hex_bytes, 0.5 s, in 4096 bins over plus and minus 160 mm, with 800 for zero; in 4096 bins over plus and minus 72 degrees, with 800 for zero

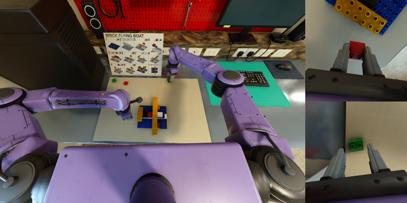R 137 624 530, 0 100 0, 25 0 -97, 48. L -143 595 205, 0 100 0, 29 0 -96, 30. Base. Head -1 63. Camera 684, 0 89 45, 100 0 0

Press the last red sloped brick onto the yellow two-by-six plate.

8008008008008008007DDA767AD7A57FF806981FFB800800800800800
